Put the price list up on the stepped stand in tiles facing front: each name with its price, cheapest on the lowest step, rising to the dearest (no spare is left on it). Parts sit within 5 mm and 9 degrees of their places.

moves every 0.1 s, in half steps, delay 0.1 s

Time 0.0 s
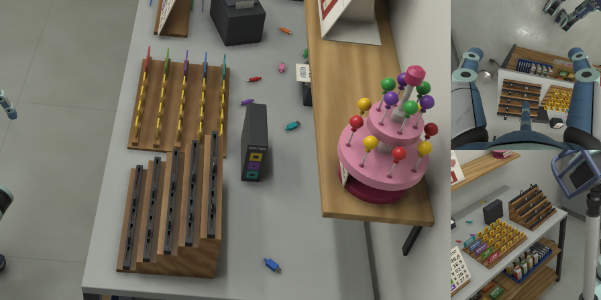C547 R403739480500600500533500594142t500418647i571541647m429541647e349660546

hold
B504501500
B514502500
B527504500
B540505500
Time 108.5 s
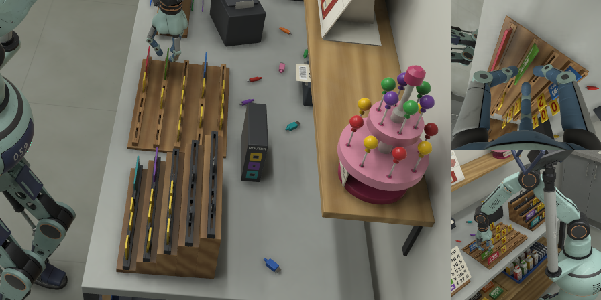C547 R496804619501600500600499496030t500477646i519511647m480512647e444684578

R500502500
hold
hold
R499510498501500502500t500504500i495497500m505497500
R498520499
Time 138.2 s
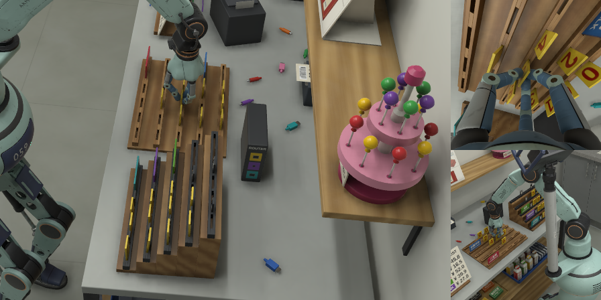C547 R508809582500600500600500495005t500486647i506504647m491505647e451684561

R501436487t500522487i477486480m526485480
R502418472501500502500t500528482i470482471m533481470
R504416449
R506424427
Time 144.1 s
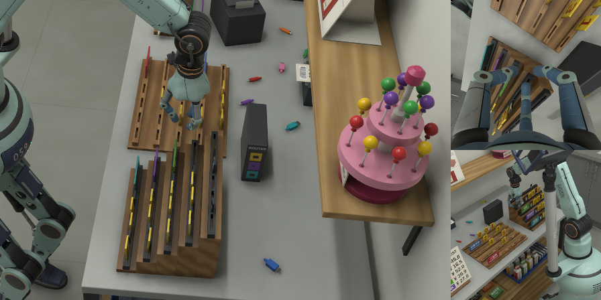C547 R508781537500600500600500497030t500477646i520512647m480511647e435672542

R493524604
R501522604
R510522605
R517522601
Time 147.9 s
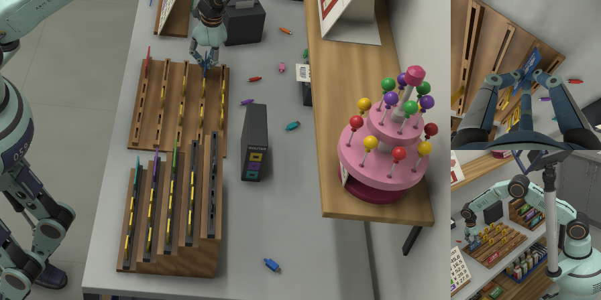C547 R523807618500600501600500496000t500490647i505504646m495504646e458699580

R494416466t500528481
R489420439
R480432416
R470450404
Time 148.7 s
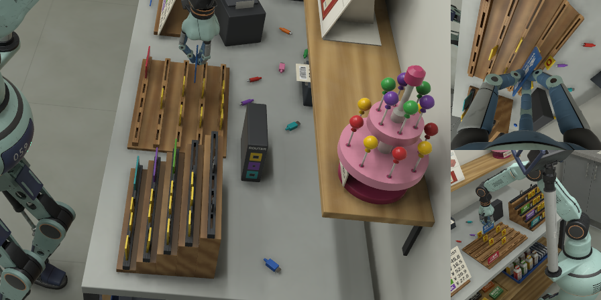C547 R513784587500600502600500497000t500490646i505504646m495504646e441676559

R471482392
R482482393
R494482392
R506484392
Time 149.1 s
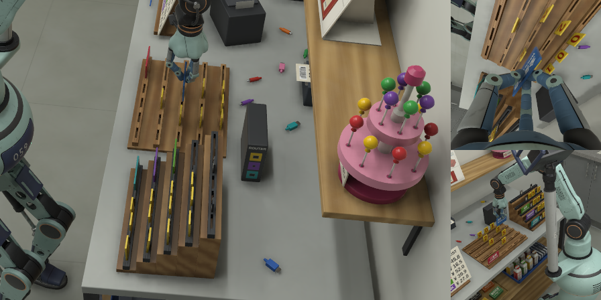C547 R507780563500600502600500497000t500490646i505504646m495504646e435671549

R516484391
R527482390498498501500
R530484394
R528484394
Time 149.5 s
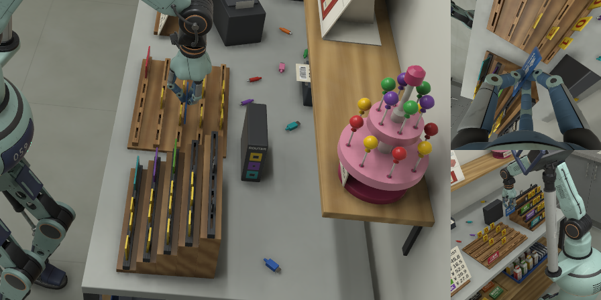C547 R511776540499600502600501498000t500490646i505504646m495504646e436672542

R525484393
R517490399
R507500410
R503512445
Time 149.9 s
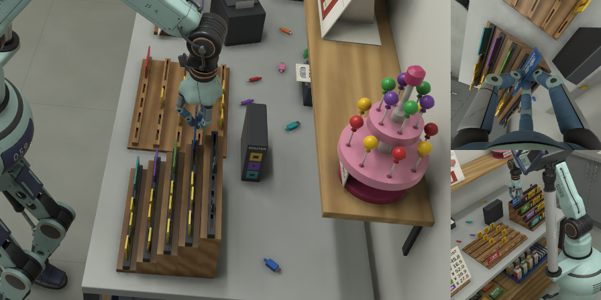C547 R516773517499600502600501498000t500490646i505504646m495504646e440676534

R502522477
R501520496
R500512500
R500506500
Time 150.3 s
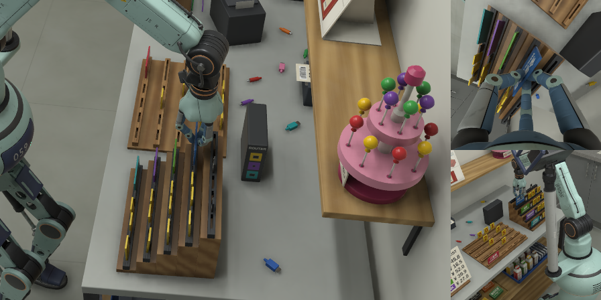C547 R516777512499600502600501498000t500490646i505504646m495504646e441677533

hold
hold
hold
hold
R501504502498500501500
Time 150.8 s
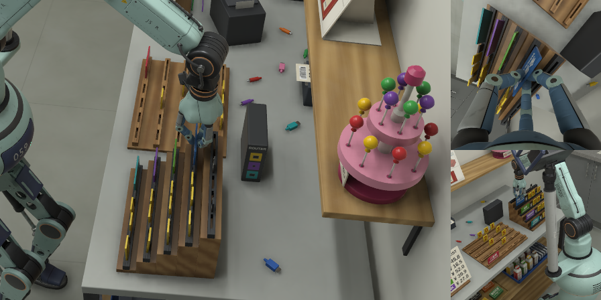C547 R516778512499600501600501498000t500490646i505504646m495504646e441677533

R501510502496500501500
R501514502
R500514500
R499516498
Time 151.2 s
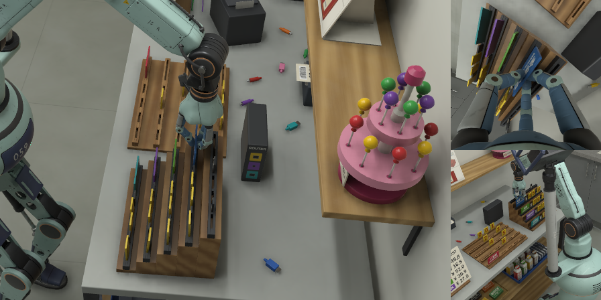C547 R516780512499600500600501498000t500490646i505504646m495504646e442678533

R499518498
R500516500
R500510500
R500506500
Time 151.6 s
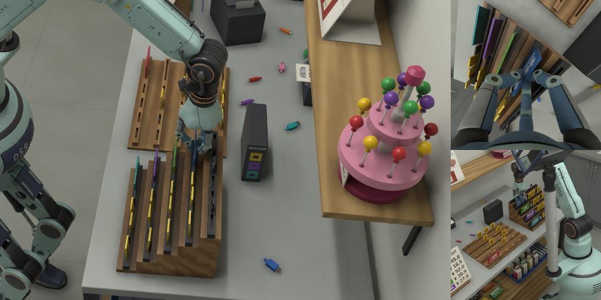C547 R516783512499600500600501498000t500490646i505504646m495504646e444679532

hold
hold
R500500500t500522487i476485480m525484479
R500498500t500508496i491494494m509494494
Rt500499500i501500500m499500500
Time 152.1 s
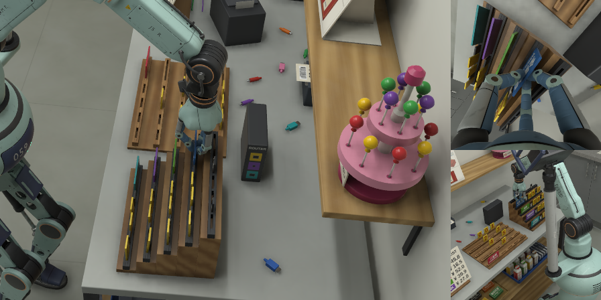C547 R516783512499600500600501498000t500490647i505504646m495504646e444679532

Rt500497500i503501500m497502500
Rt500496500i504502500m496502500
R500494500t500487499i512506500m488506500
R498478501t500486499i512506500m488506500
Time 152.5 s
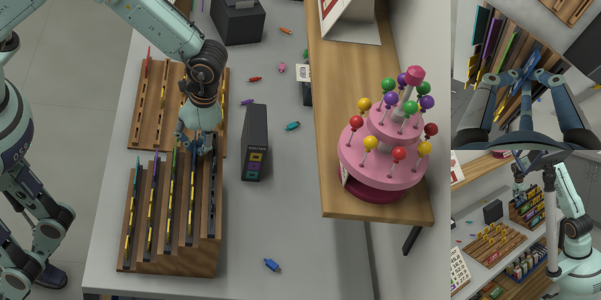C547 R516783512499600500600501498011t500484647i510507646m490507646e443679532

R500460506t500492499
R509452531t500499500
R517456560
R524484583500502500500
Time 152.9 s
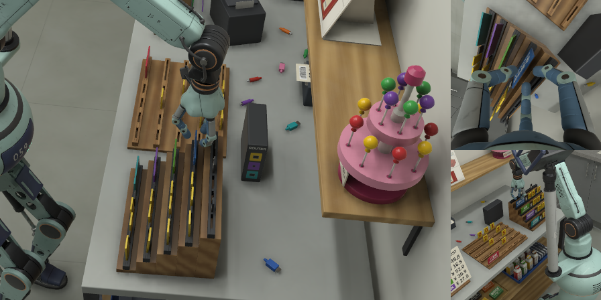C547 R518774519499600500600501498030t500476646i519512646m481512646e441676536

R526512597
R527526600
R529530602502500499500
R529530600
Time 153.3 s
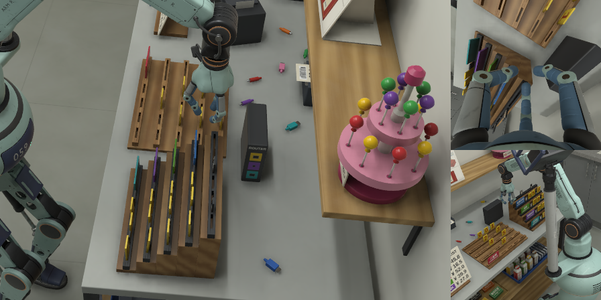C547 R524778540499600499600501497030t500477646i520512646m480512646e446679543

R527530600
R527530602
R527532602
R526538599501502498500
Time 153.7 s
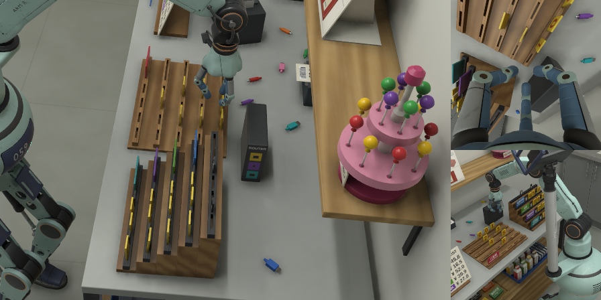C547 R530784562499600499600501497030t500477646i520512646m480512646e453685552

R527546594
R523560579
R517572560
R510562535
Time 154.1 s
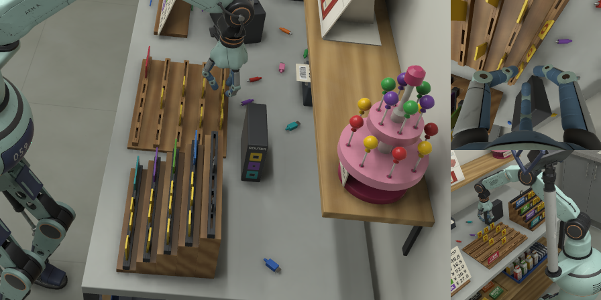C547 R535797579499600499600501496030t500477646i520512646m480512646e460695561

R502544514
R501522502
R500512500
R500506500
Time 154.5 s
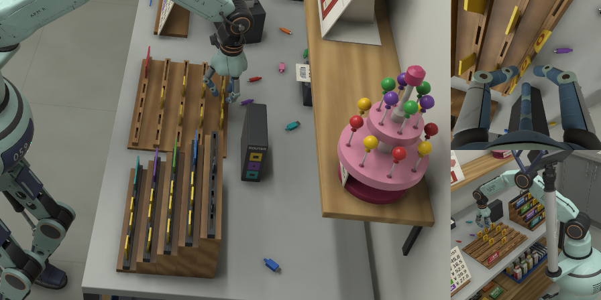C547 R535804581500600500600500496030t500477646i520512646m480512646e462698562

hold
hold
hold
R500510500t500504500i496498500m504497500
R502522499
